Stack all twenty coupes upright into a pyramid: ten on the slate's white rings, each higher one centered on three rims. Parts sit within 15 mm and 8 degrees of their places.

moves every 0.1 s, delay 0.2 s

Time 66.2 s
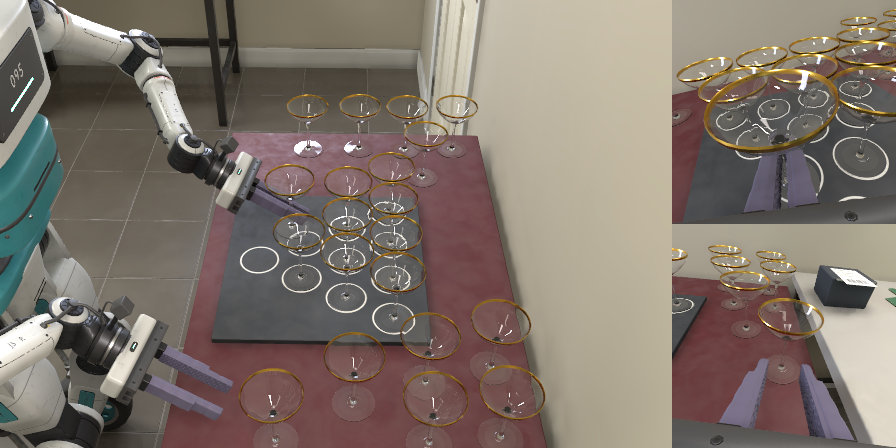C541 R456740424586547482479500402040e371675375 L486742537586547482480500402007e395691614

R528514494500500499500 L510508495
R539520493e517508509 L512511493
R543523492 L511512493
R539520493 L508512495
R531516494 L504510497
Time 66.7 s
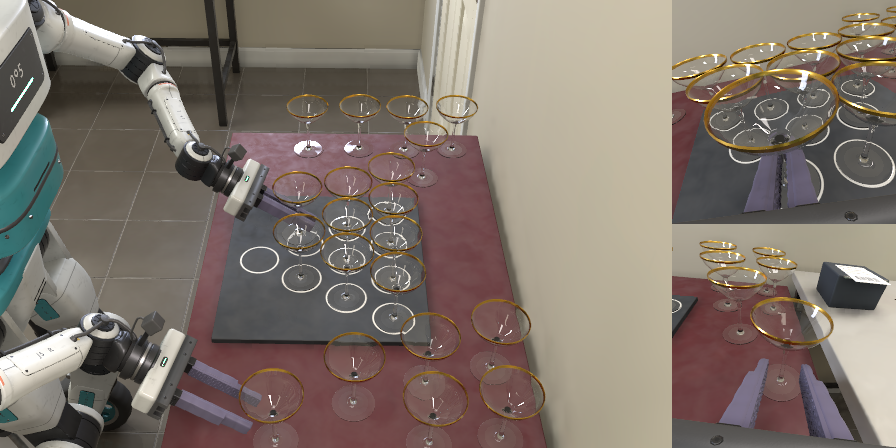C541 R472748420587546481479500402040e378679379 L491747535587547483480500402007e397693609

R520511496 L501507499
R511507498 L500504500
R505502499
L500500500
R500500500
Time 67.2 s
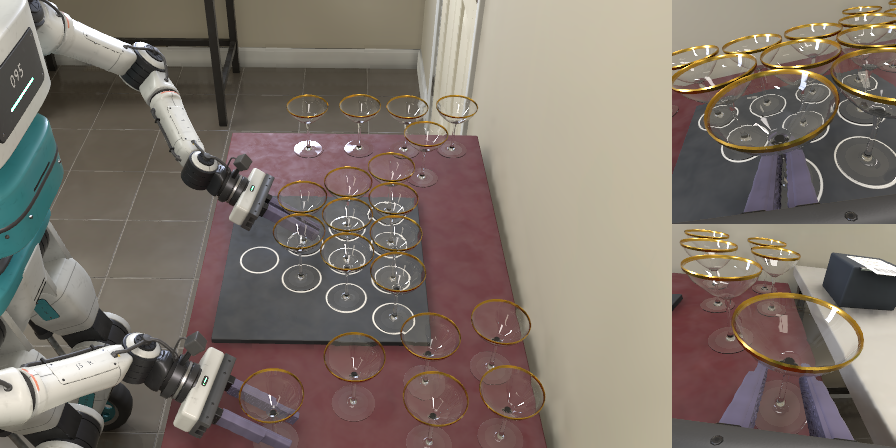C541 R483753418587547482479500402040e383682383 L492750534586547482480500402007e398695607

R500500500500499500460 L500500500500500500533
hold
hold
hold
hold
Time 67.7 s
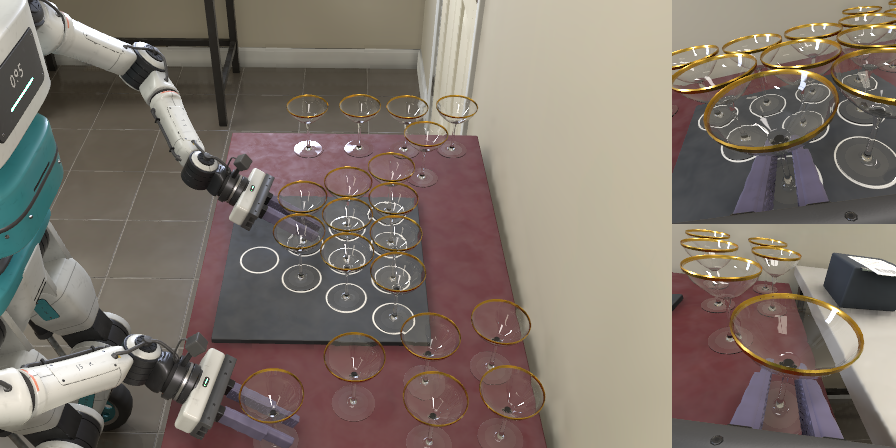C541 R483753418587547482480500402007e382682382 L492750534586547482480500402039e398695607

hold
R500499500 L499500500
R499495501 L495497501
R499489503 L490494502
R497484508500499500500 L482490504
R494481516500497500500 L475488507
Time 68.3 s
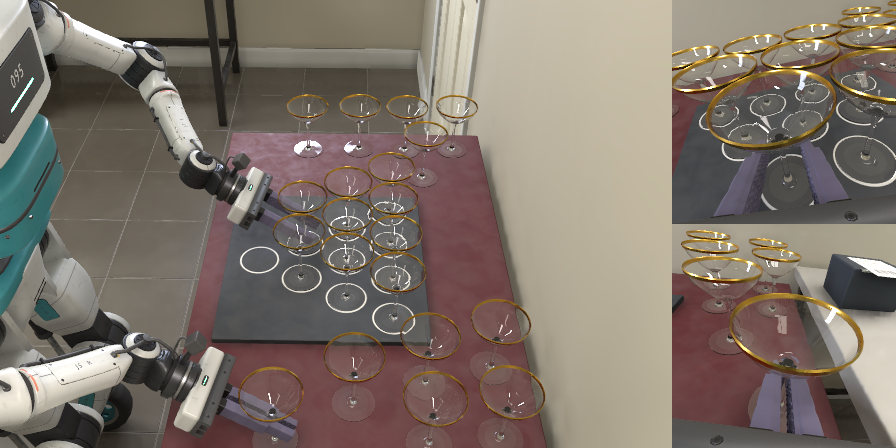C541 R482751419587547482480500402007e382681382 L490749534586547482480500402040e397694609

R490483527500495500500 L470486512500499500500
R487487537500493500500 L469486518500497500500
R484492545500492500500 L471490529500494500500
R482496549500491500500e508508509 L476495540500491500500
R481499552500490500500e510511512 L482497549500488500500
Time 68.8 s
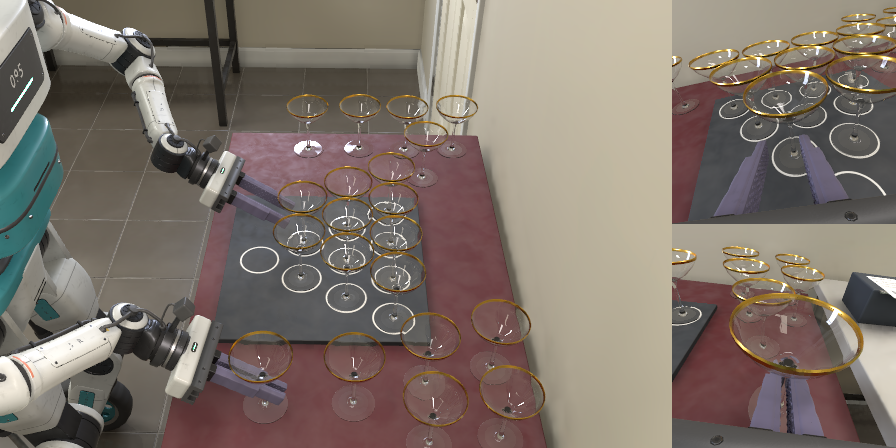C541 R477743435588547491490500401007e383681382 L474742543587547486484500401040e388690619

R482501552500490500500e510514515 L488497555500486499500
R482502552500491500500e510516517 L492497558500485499500
R482503552501490500500e510516519 L496497559500484500500
R483503552501490500500e510516520 L498497559500484500500
R484503552500490500500e511516522 L498498559500484500500
